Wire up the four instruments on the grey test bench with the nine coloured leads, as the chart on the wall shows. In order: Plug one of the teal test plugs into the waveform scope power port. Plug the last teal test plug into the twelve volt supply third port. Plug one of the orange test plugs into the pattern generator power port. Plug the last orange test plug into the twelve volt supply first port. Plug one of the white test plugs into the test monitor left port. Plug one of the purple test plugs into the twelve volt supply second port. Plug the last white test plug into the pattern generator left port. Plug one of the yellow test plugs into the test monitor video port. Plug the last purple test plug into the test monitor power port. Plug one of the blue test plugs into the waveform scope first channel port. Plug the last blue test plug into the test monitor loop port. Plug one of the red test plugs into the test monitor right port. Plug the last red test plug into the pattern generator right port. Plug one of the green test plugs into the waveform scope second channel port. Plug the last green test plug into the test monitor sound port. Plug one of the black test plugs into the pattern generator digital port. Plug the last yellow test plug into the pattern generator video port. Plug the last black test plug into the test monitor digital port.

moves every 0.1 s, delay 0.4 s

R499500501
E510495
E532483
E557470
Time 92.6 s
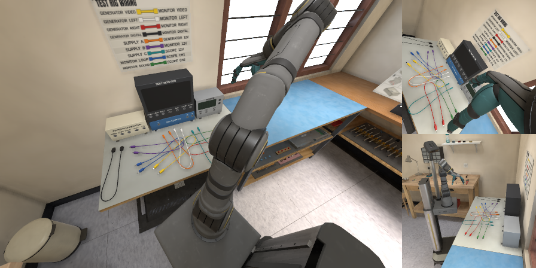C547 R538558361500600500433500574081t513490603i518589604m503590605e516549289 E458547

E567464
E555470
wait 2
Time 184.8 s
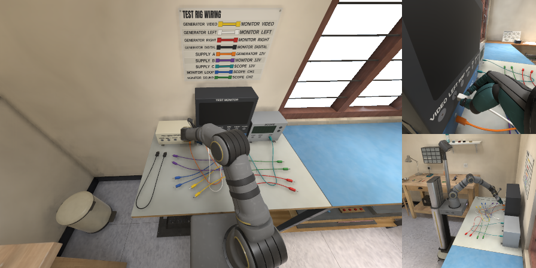C545 R509646400499572570600500502000t513531604i513548605m505538553e519573310 E497545

R499501508
hold
hold
hold
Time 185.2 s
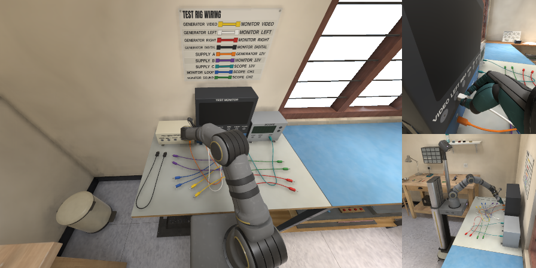C545 R509646401499572570600500502000t512531603i513549605m505538552e519574311 E497545

R499501507
R499501508t509532481
R499501509
R499501509
hold
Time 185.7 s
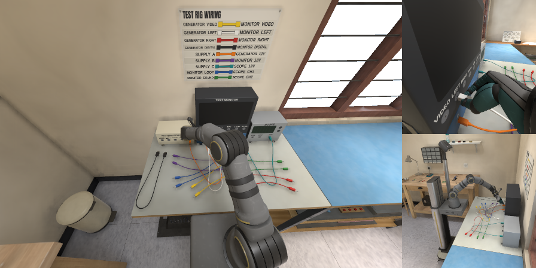C545 R509646402499572570600500501000t511531603i513549605m505538552e519574311 E497545

hold
hold
R500501504
R501501501
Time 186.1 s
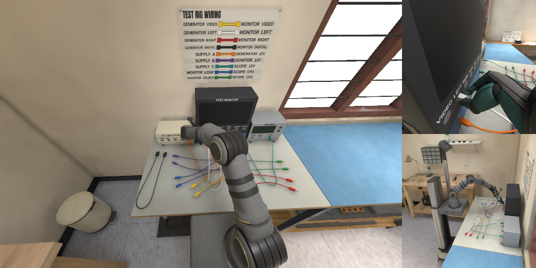C545 R509646403499572570600500502000t512531603i513549605m505538552e519575311 E497545

R501501499
R501501498i509464475
hold
hold
Rt505527486i507469482
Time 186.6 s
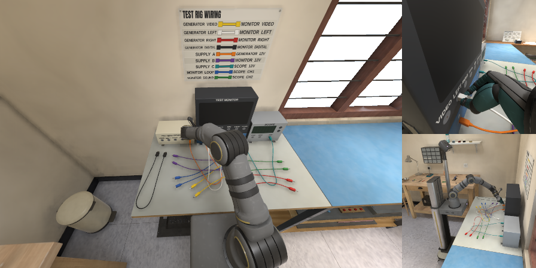C545 R509646402499572570600500502000t513531603i513549605m505538552e519574311 E497545

Rt505526487i507470483
Ri507471483
Rt504519492i505477489
R501500500t501507498i501492497
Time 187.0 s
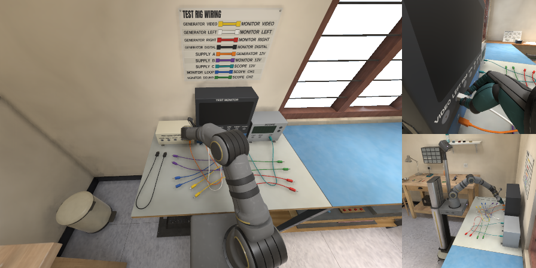C545 R509646401498572570600500502000t514531603i513548605m505538552e520573310 E497545

R501500501t500499500i500501500
Ri500501500
Rt500499500i500501500
Rt500498500i500502500
R501497499t500495500i500505500m500500501
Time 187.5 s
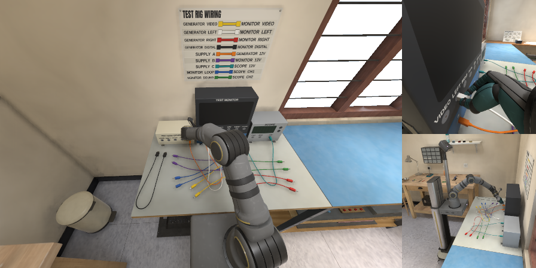C545 R509646401498572570600500502001t514530604i513549605m506538552e520573310 E497545

R502486490t500488500i500511499m500500502
R501476479501498500500t499490500m500499506
R493477471501489500500i499506500m500500505
R484485468501478500500m500500505
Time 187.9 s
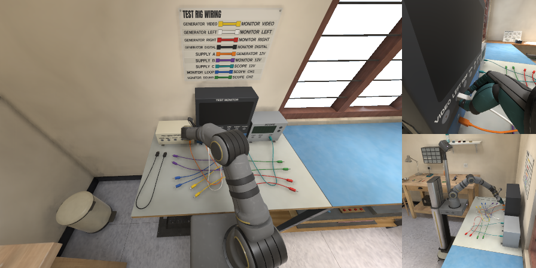C545 R509646401498572570600500502006t514527604i513553606m505538553e520573310 E497545

R477498470501470500500m500500505
R474506473501466500500
R473513477500464501500
R473516480500464501500
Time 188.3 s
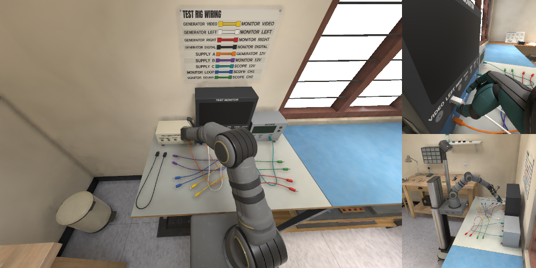C545 R507639393490571570599500514020t513517604i512562605m505537558e522564302 E497545

R474518481500464501500
R474519482500464501500
R474520483500463501500
R475522484500463501500
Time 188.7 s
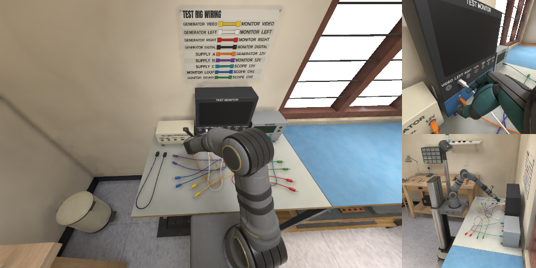C545 R496643385462570561585500553020t513517604i512562605m506537562e525558294 E497545

R475524486500463501500
R475525487500464502500
R475526490500469502500
R477526494500476502500
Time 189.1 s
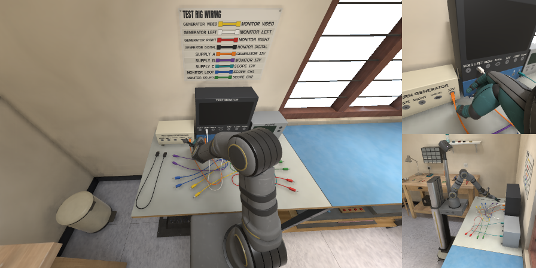C545 R486650378440569540555499584020t513517604i512562605m506537562e529558296 E497545

R480525498500485502500
R485521501
R491514501
hold
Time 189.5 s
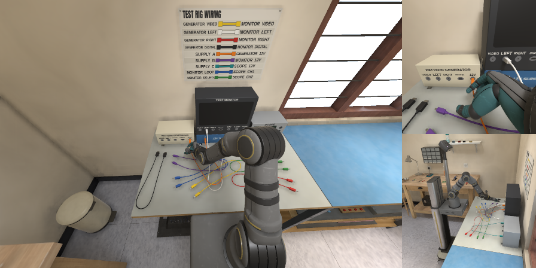C545 R477659373429569514520500598020t513517604i512562605m506537562e536565305 E497545

hold
hold
R491504505500502500500t500502501i501497500
R480509509500503500500t500503500i501495499
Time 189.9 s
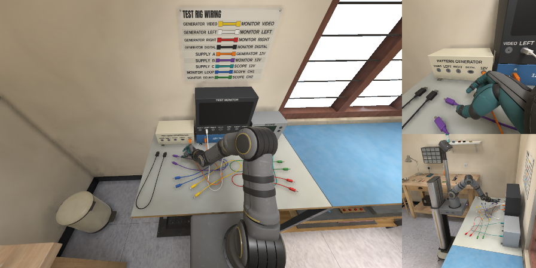C545 R473665372427568510514501599020t513517604i512562605m506537562e537570311 E497545

R472515512500504500500t501511498i502487497m500500498
R472517512501504500500t500502500i500498500m499500500
R479517509t500508499i500493499m500500499
R486516506500502500500t499496501i499506501m500500501
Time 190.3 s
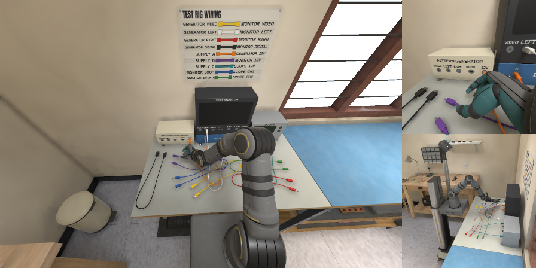C545 R470666374428568511515501599018t513518604i513560605m506537562e534572312 E497545

R493516503
R497515501
R500512500
R501508500
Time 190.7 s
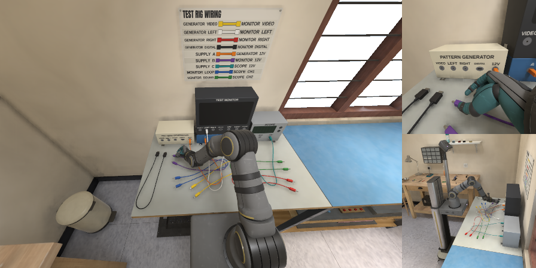C545 R462672377428568514519500598008t513524604i513553604m505537561e527578315 E497545

R501504500
hold
hold
Rt500503500i500499500
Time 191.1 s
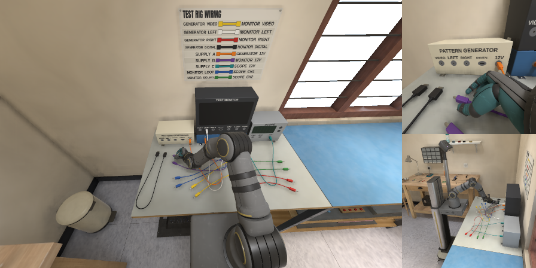C545 R461677378428568514519501598016t512520604i513559605m505537562e525582317 E497545

Rt500505500i500497500
Rt500505500
Rt500505500i500496500
Rt500504500
Rt500504500i500496500
Rt500504500i500496500
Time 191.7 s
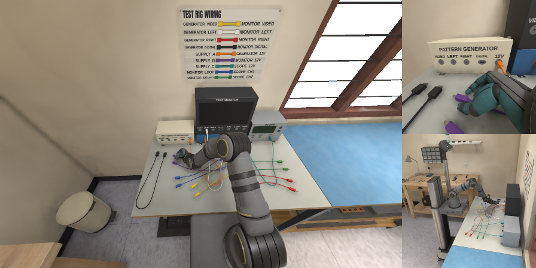C545 R461677378428568514519501598011t513523604i513557605m505537562e525582318 E497545

Rt500504500i500496500
Rt499504500i500496500
Rt499500500i500498500
Rt500506498i501494498
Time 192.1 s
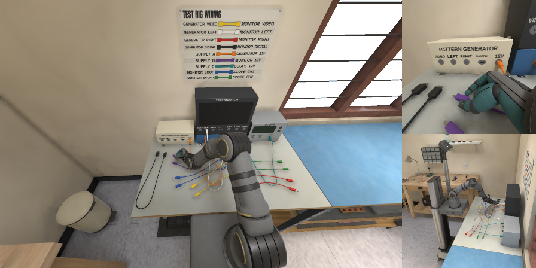C545 R461677378428568514519500598004t513528605i513553605m505537562e525582318 E497545

Rt501513495i502488495m500500497
Rt502519492i503483493
Rt501515494i502487495
R501497500t500509497i501492497m500500497
R500483500t500506498i501494498
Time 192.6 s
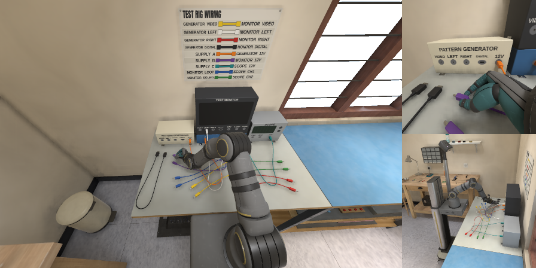C545 R461677378428568514519501598001t513530605i513550605m505537562e525582318 E497545

R498467501501500501500m500500497
R487455503501500505500
R474450504502500508500t501507498m500500498
R463449506502500511500
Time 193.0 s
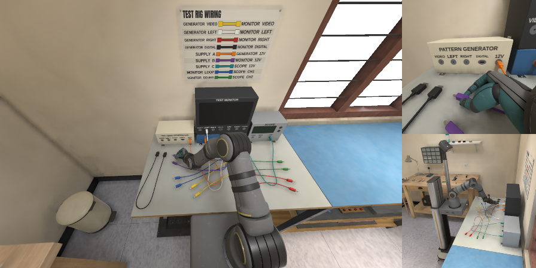C545 R461677378428568514519501598000t513531604i513551605m505537558e526581317 E497545

R458449506502500512500m500500498
R457449506502501512500t501509497i501491497m500500498
R457449505503502512500t502511496i502489496
R459447503503504511500t502513496i502488496m500501499
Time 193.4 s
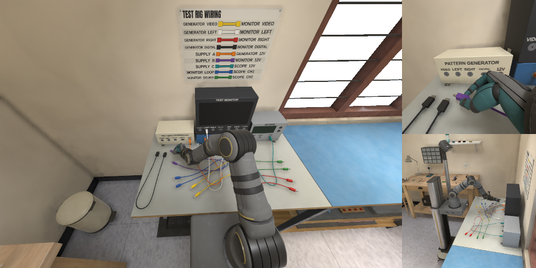C545 R455662379424563515519500598001t513530604i513551605m506537555e525574312 E497545

R466447502502507509500t502510496i502490496m500501499
R490452500502513506500t501506498i501493498
R518462499501519504500
R544477500500523501500
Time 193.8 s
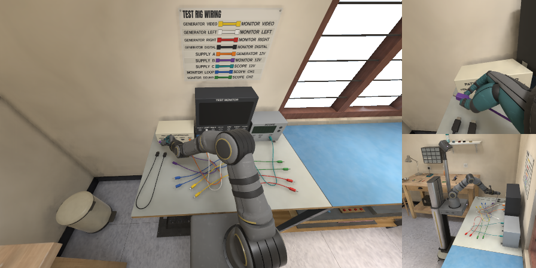C545 R440644381416552518521500598000t513531604i513550605m506537553e521571308 E497545

R559492501499523499500t500509497i501491497
R566503502499521497500t501511496i502490496
R568509502498520496500t501513496i502488496
R568512502498519496500t502514495i503486495
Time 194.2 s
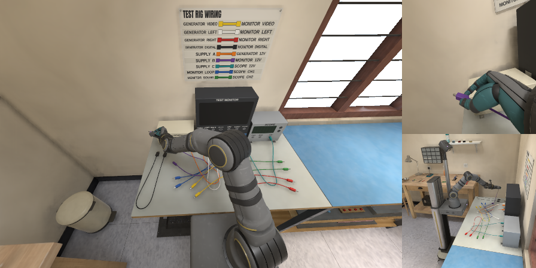C545 R438628382417545532536500593001t513530604i513551605m506538553e518563298 E497545

R568513502497519496500t502516494i503485494
R568515502497519496500t502516493i503483493
R568517502496518496500t502517493
R567518502496518496500
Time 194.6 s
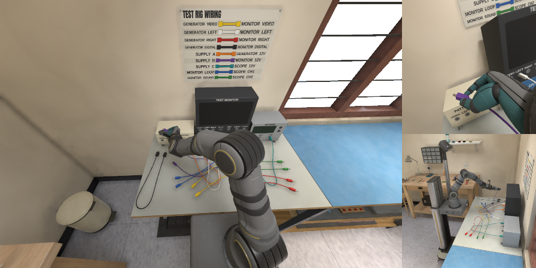C545 R460628383428548551558500581001t513531604i513550605m506538553e521558293 E497545

R566519503496518497500
R565519503496518497500t503514495i498484494
R564521503496517497500t505512496i498486495
R563522502495517497500t505507498i498492497
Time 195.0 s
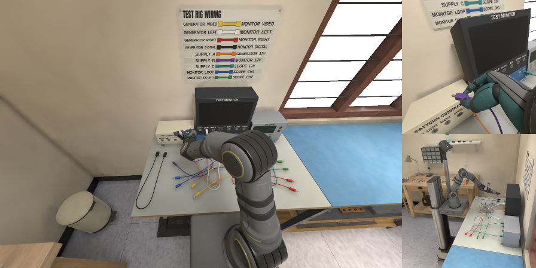C545 R483634383443553563574500567000t513532604i518550605m506538553e525556291 E497545

R564523503495517497500t504507498i500493498
R563524503495516498500t501507498
R563525503495516498500
R562525504495516498500t499507498
